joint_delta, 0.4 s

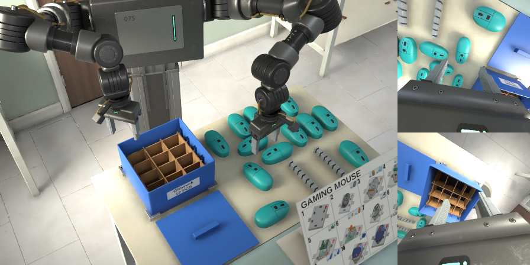R joints 122 18 -111 117 -67 22 37, 449 -126 1103, 0 0 -100, -48 -88 0, 68. L joints 115 37 -125 108 -66 14 6, 505 301 1019, -1 -1 -100, 48 -88 0, 74. Torso joints 784. Base. Camera 1390 -48 2078, -67 11 -73, 18 98 -2

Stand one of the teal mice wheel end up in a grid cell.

R482450521445490511651500 L378502490457555404470500 B500500500
